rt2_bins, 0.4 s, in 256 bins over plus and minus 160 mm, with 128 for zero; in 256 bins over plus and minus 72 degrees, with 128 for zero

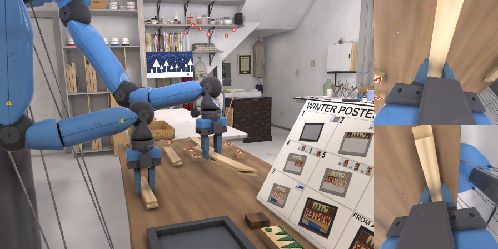R 340 -135 15, 0 0 -100, -97 -25 0, 29. L 558 -4 76, 0 0 -100, -93 -37 0, 36. Base. Camera 427 -964 339, 5 99 -16, 100 -6 -3

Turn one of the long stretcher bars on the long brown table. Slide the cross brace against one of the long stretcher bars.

0 128 128 128 128 128 128 255 138 113 128 128 128 110 186 128 128 128
